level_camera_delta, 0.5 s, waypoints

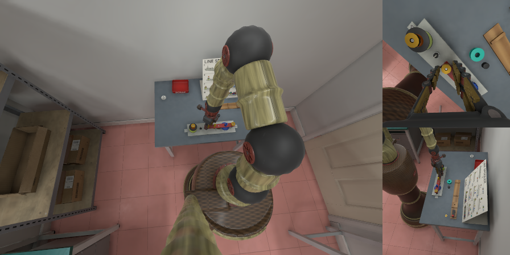R 114 955 383, 0 100 0, 57 0 82, 35. Camera 1029, 0 93 36, 100 0 0

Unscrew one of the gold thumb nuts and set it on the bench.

R500502500500500500483
